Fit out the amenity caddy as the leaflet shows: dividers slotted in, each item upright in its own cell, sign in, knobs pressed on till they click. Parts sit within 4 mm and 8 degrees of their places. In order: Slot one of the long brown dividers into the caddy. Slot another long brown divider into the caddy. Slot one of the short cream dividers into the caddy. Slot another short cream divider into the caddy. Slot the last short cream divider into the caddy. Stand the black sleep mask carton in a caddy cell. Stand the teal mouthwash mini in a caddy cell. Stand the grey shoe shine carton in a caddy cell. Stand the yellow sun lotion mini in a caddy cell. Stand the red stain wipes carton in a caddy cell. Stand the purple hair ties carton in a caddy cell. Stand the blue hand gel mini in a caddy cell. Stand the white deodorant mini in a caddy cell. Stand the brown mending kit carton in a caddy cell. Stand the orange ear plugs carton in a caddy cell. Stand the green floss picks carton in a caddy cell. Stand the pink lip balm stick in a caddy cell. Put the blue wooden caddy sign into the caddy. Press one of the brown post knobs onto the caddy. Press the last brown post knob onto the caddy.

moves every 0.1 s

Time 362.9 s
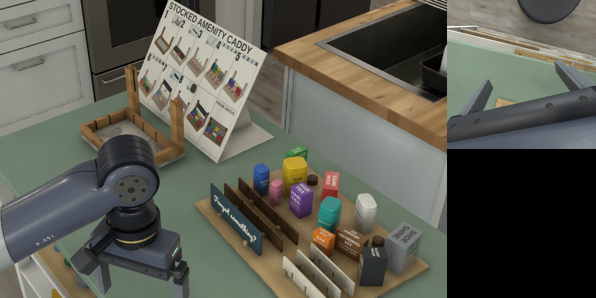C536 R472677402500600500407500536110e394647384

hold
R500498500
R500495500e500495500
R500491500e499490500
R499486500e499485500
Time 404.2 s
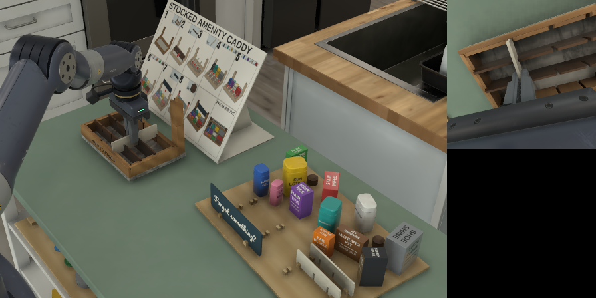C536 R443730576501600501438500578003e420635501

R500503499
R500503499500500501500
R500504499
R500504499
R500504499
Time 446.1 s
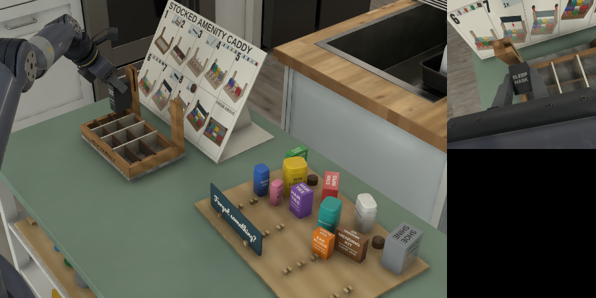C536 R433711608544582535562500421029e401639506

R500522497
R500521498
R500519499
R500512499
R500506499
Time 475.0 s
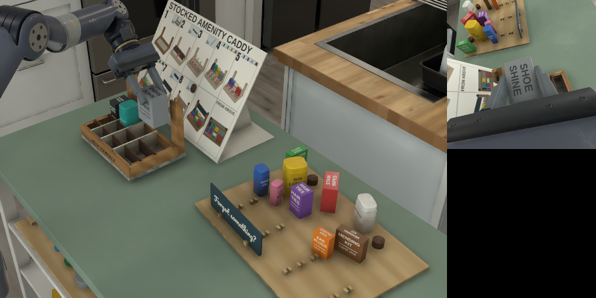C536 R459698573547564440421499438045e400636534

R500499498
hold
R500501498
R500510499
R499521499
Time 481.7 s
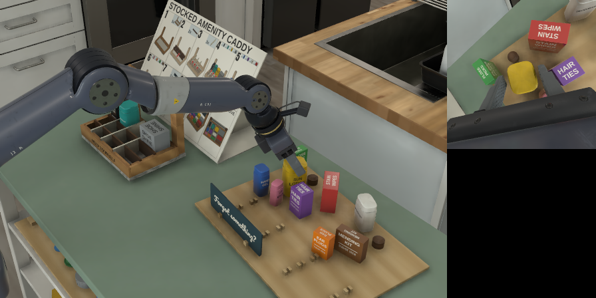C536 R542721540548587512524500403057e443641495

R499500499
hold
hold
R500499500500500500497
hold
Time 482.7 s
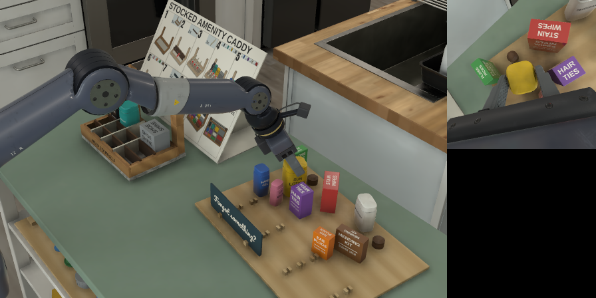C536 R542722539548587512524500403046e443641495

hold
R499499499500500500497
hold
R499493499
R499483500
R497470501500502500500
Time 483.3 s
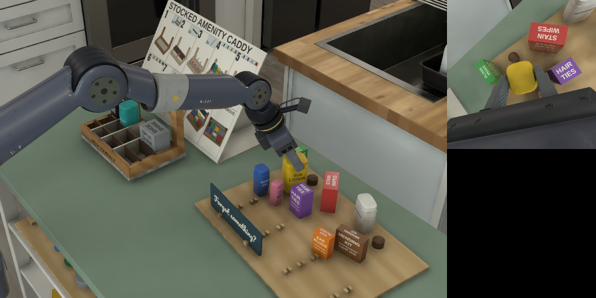C536 R542717540548587512523500403045e443639495

R493459503500503500500
R486453507500505499500
R479450510500508499500
R473452514500511500500
R467456518500513500500
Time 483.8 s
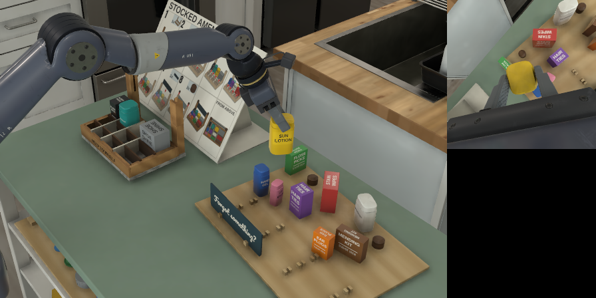C536 R532693545550587505509500400045e434625497

R461460520500515500500
R457465521500516500500
R455472522500517500500
R452477524500518500500
R450481524500518500500
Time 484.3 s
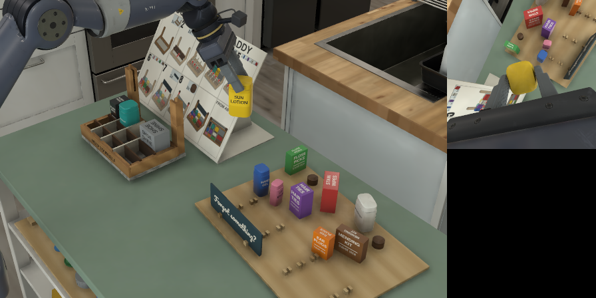C536 R508677558549586489478500403045e420614505

R448484525500518500500
R448489525500518501500
R447494525500518501500
R447498525500517500500
R448502524500517500500
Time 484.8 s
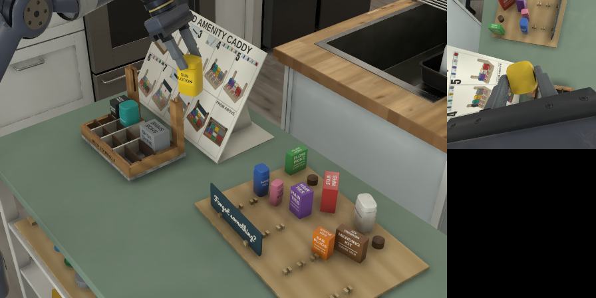C536 R479673572543586473447500415045e408615516

R448508524500517500500
R448514524500516500500
R451519523500515500500
R458524520501513501500
R467528516501510501500
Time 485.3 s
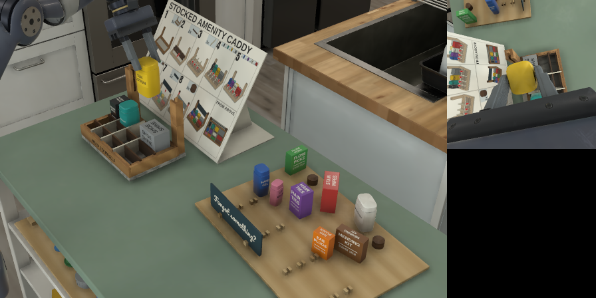C536 R453683585533587463426500433045e400625528

R476529511500507500500
R484527506500505500500
R491522503
R496515500
hold
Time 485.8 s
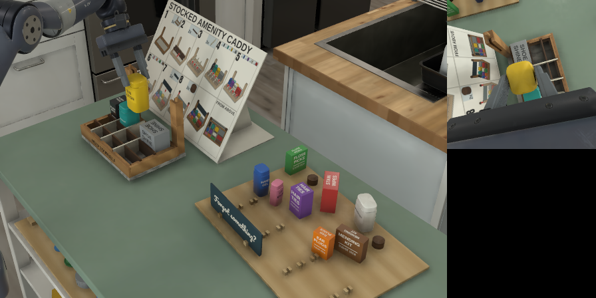C536 R447695588531587461422500438045e398631533

hold
hold
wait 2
R501498498
hold
R501499498
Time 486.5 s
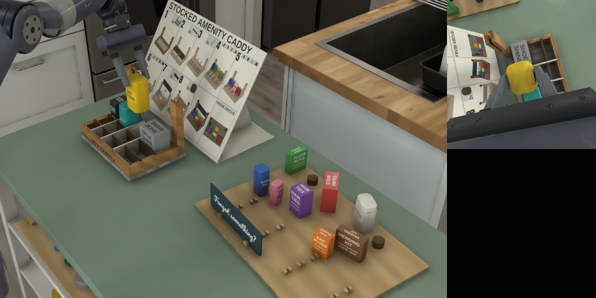C536 R448695588531587461422500438045e398631532

hold
hold
R499510499
R499522499
R500533499
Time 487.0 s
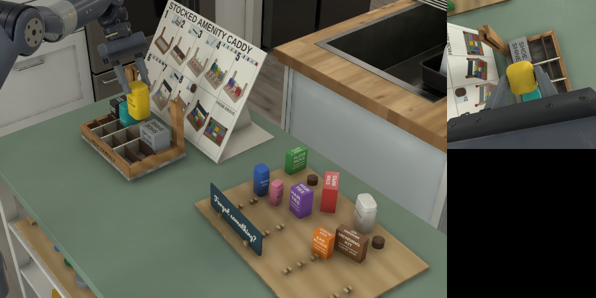C536 R448702588531587461422500437045e398633533

R500537498
R500535498
R499530499
R500523499
R500515499
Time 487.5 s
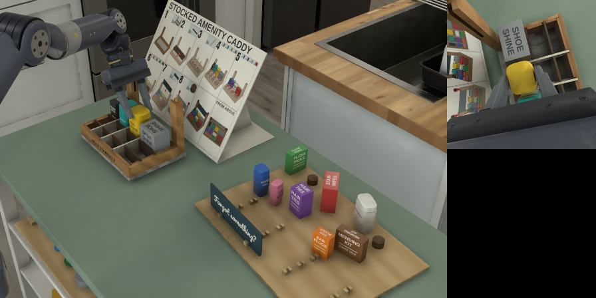C536 R448719588531587461422500438045e399640536

R500507499
hold
hold
R500499498500500500534
R500499498
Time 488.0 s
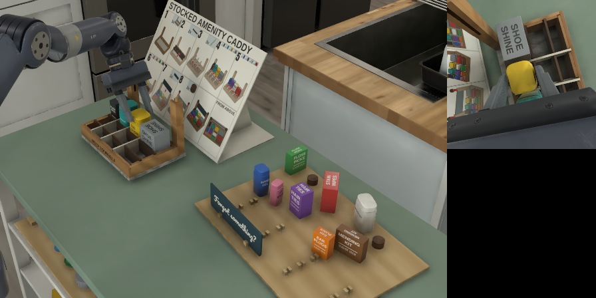C536 R448720588531587461422500438052e399641536

hold
hold
hold
hold
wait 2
R500497498
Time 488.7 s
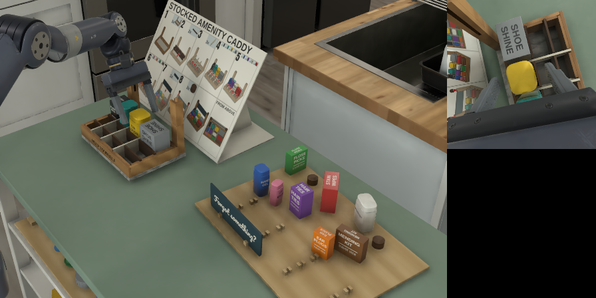C536 R448720588531587461422500438079e399641536

R503489497
R507481494499498499500
R515477488498496498500
R524475482496494497500
R536476476495491495500
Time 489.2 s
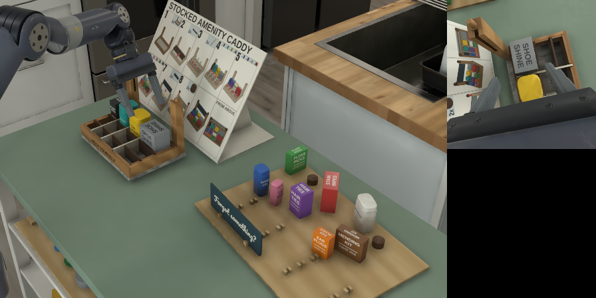C536 R454711583536584460425500433079e401635533

R544477472494489494500
R548480471494488493500
R551484471494487492500
R554487472494486491500
R554489474494486491500
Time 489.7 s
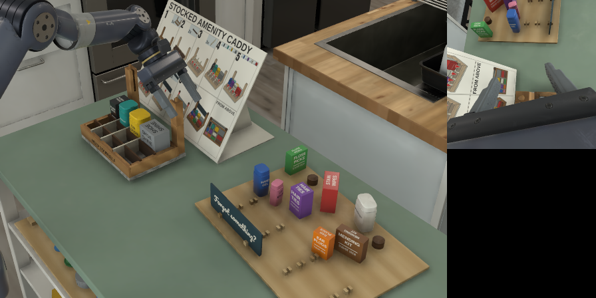C536 R478702570553575461441500419079e408625524

R556491476494486491500
R556494477495486490500
R554498480496486489500
R551500482496486490500
R543505487497487491500
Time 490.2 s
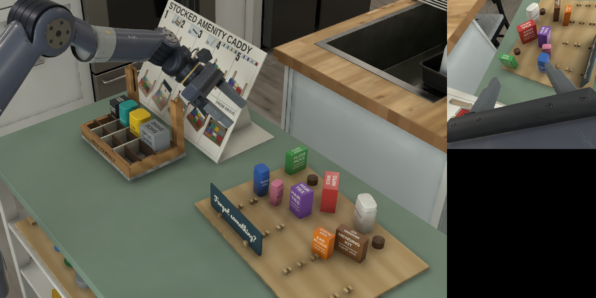C536 R511699557576559473467500406079e418624516

R536509490498489492500
R525513493499492494500
R516515495500495496500
R507510497
R502502499
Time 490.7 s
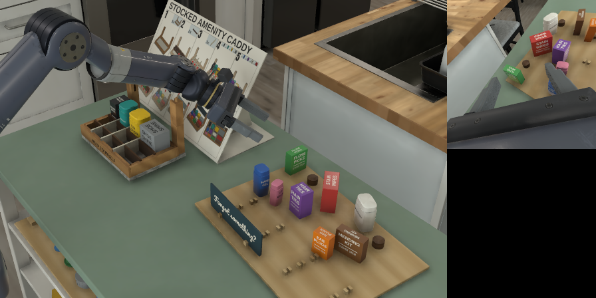C536 R524706554584551482479500402079e424629514

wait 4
R499500499
hold
hold
hold
B500496500
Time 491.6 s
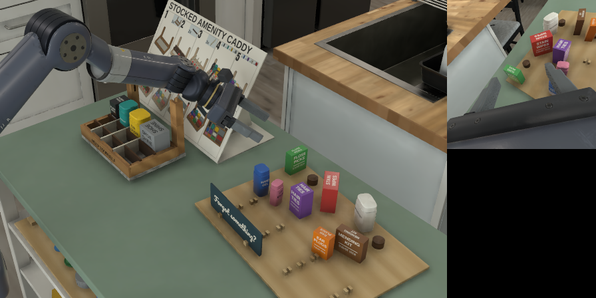C536 R524706554584551482479500402079e424629514

B500486500
B500471501
R501499497 B500458501
B499448500
B499443500
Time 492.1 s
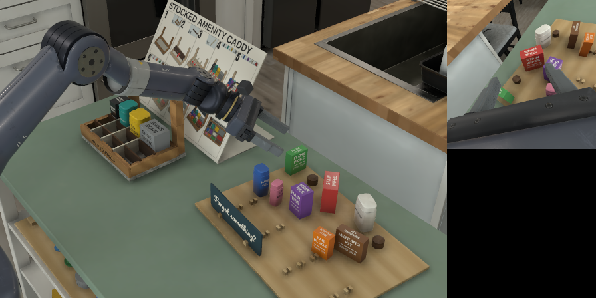C536 R534706541584551482479500402079e435629500

B500442501
B500447501
B500454501
B500466500
B500481500
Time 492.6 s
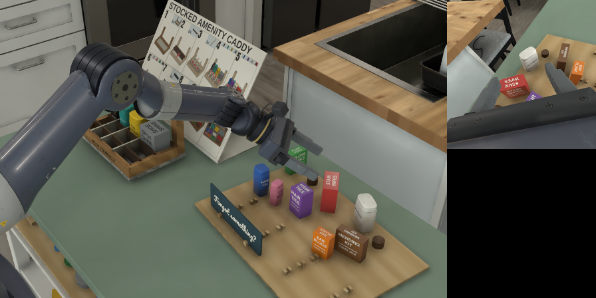C536 R552706519584551482479500402079e451629480

hold
hold
hold
hold
hold
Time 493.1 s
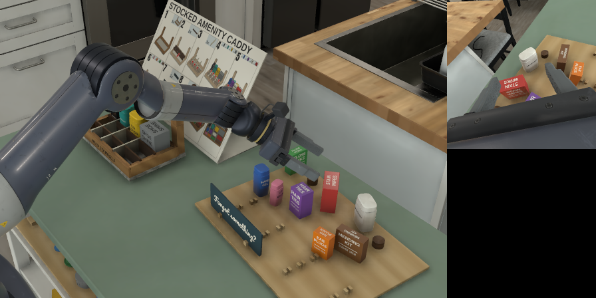C536 R551706519584551482479500402079e452629479

R507500503
R514501508
R520505511
R522508512500501500500
R519513510
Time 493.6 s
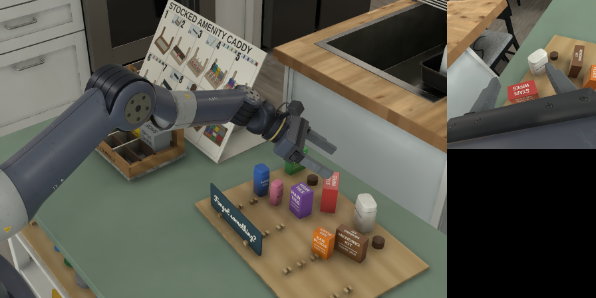C536 R559708524584551481479500402079e456640481

R515516508
R509516505
R505514502
R502508500
hold
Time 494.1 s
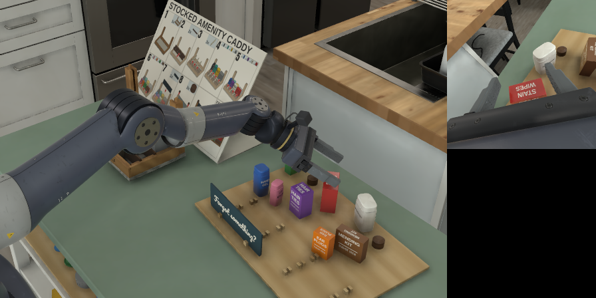C536 R564716527584551481478500402079e459653483

hold
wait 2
R499506500
R498513500500499500500
R498518500
R499518499
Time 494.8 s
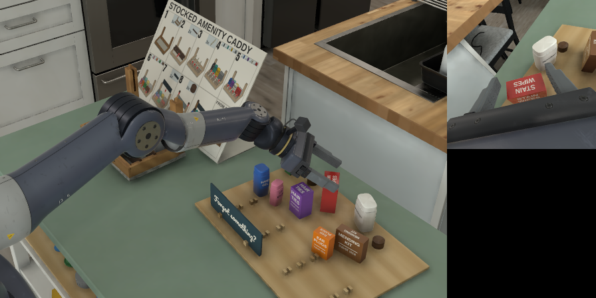C536 R564720527584551482479500402079e459657483

R500515499
R500511499
R500505499
hold
hold
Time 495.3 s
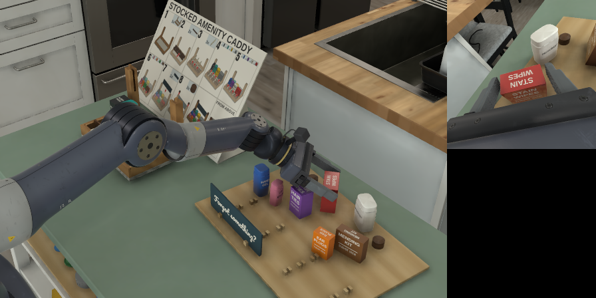C536 R564726527584551482479500402079e459661484

R499499499
hold
R499499499500500500497
hold
R500499499500500500497
hold
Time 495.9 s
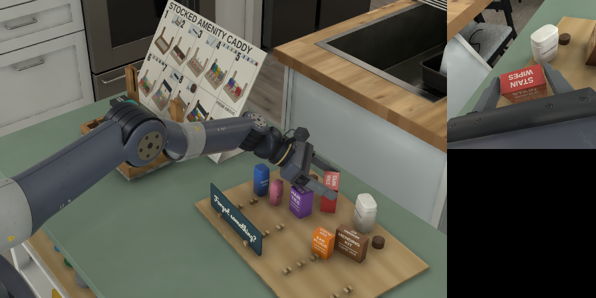C536 R564726527584551482479500402074e459661484

R500499499501500500497
hold
R499499498500500500497
hold
R499499499500500500497
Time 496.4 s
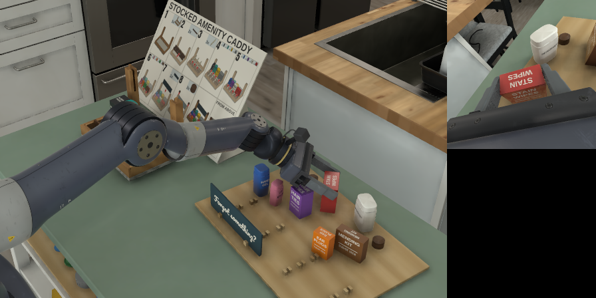C536 R564726527584551482479500402066e459661483

hold
R500499499500500500497
hold
R499493499
R499481499
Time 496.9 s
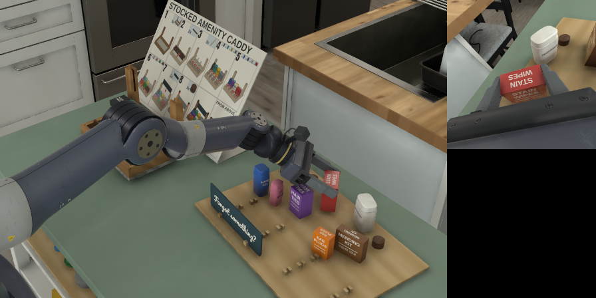C536 R564724527584551482479500402065e459660483

R498467500
R495457501500499500500
R490454503500497500500
R484454506500496500500
R479465508500495500500
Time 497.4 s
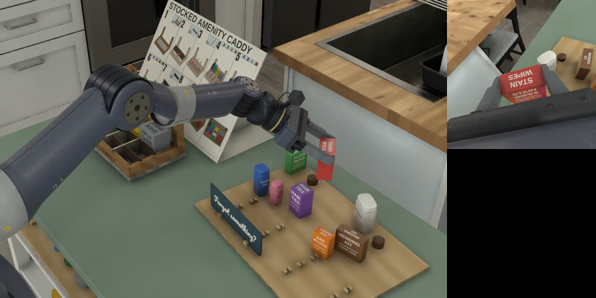C536 R559702530585551486484500401065e455641482

R475477511500494500500
R468487514500492500500
R459494517501490500500
R451498521501488500500
R445499523500487500500
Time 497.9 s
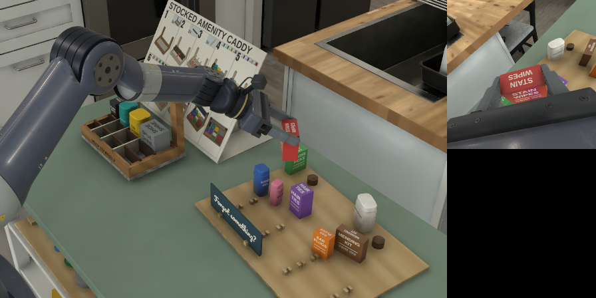C536 R537698539586550502502501400065e444623481

R442499524500486500500
R440500524500486500500
R440500523500486500500
R440500523500487501500
R441500522500487501500
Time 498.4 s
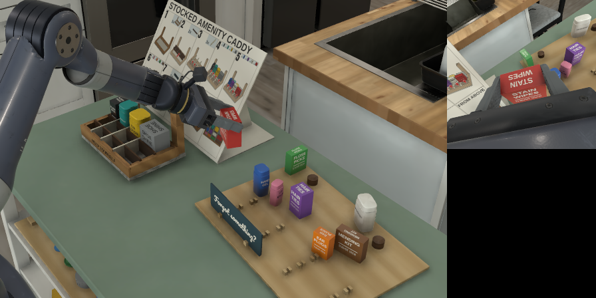C536 R507698551583551522526500403065e428612482

R441500521500487500500
R440500520500487500500
R439500520500487500500
R441501518500488500500
R444501517501489500500
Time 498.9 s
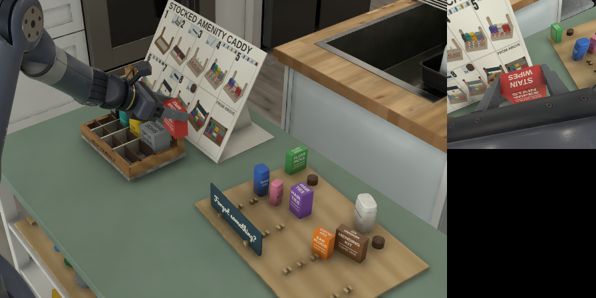C536 R472699564575550543550500413065e414606483

R449502515501490500500
R456502512500491500500
R464502509500492500500
R473503507500494501500
R483503504
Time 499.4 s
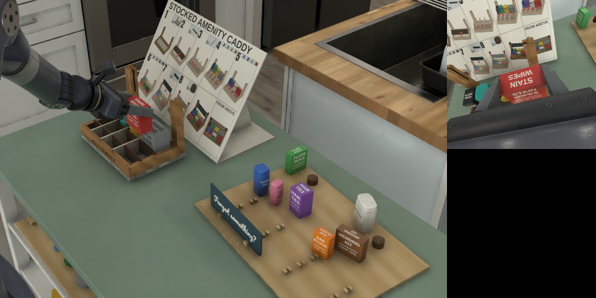C536 R452700570568550553561501421065e404605485

R493501501500499500500
hold
hold
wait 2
R501509497
R501521497
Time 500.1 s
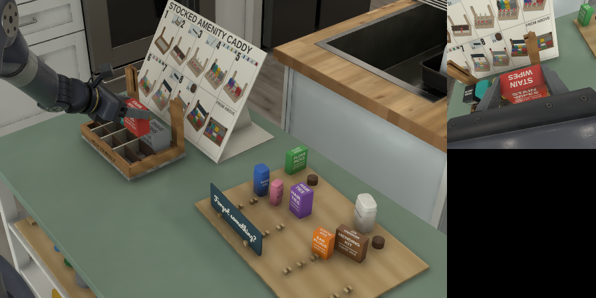C536 R450704570568551554562500422065e404606486

R501532498
R500535499
R500535498
R499530499
R500522499
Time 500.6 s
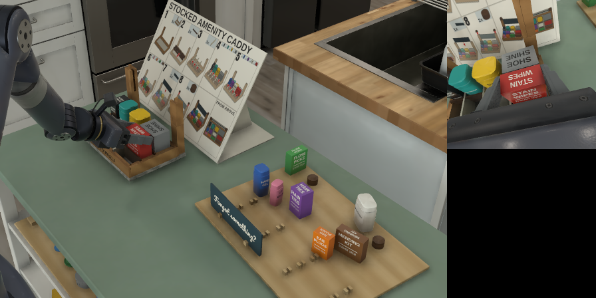C536 R451720570568551554562500421065e405618495

R500515499
R500507498
hold
hold
hold
R500499499500500500507
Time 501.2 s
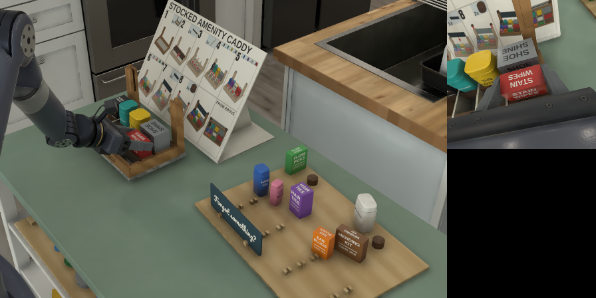C536 R451725570568551554562500421065e405621497

hold
hold
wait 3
R500493499
R500481499
R502470499501501500500
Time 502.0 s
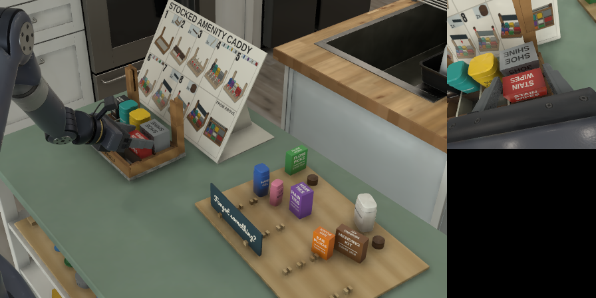C536 R451721570568551554562500422072e405618495

R505462498502503501500
R512460496503506502500
R521460494505510504500
R529468492507514505500
R536476490510519506500
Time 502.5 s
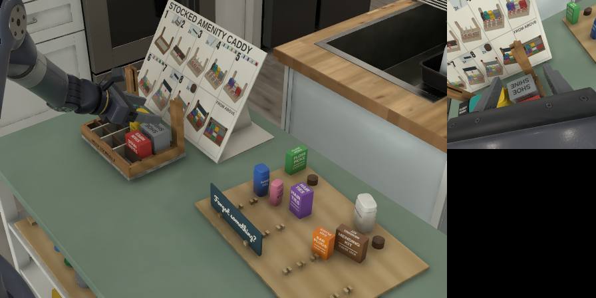C536 R458703568572550548552508415072e407607486

R542484486512523507500
R549492481514527508500
R552498476516530509500
R552501473518532510500
R551502471519533511500
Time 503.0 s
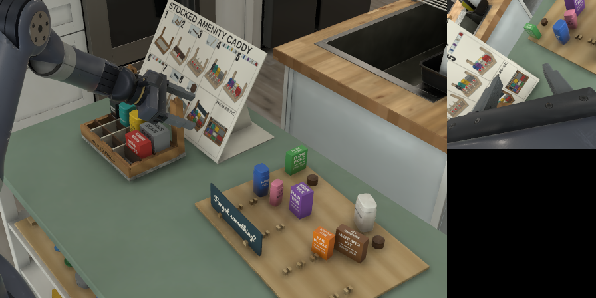C536 R485698558582554521497539408072e417610485

R548502470519533510500
R544503469519533510500
R541504468519533510500
R537504469519532510500
R534504470520533510500
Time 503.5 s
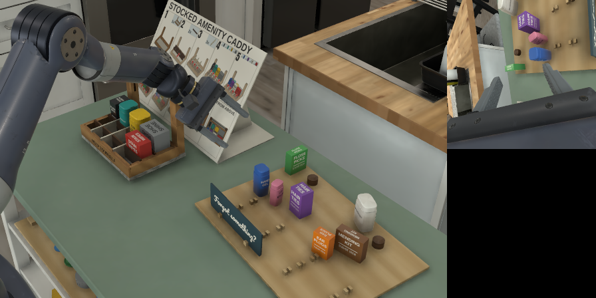C536 R509700542573568493439560448072e431615484

R532505472520532510500
R529506474520531510500
R528507476521531511500
R526508478522532511500
R525508481522531510500
